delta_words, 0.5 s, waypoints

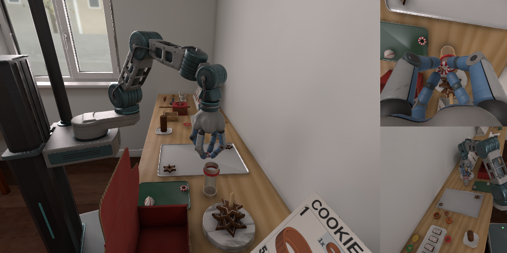R 65 364 584, 0 100 0, 84 0 -54, 24, tips 0 -21 157, 22 0 157, 0 22 157, -22 0 156. Base. Camera 540, 1 42 91, 100 -2 0

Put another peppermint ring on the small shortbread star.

R right 63 down 4 near 159 tipaway 0 close 15t500502499i496500499m500496499r503500499 B500500500
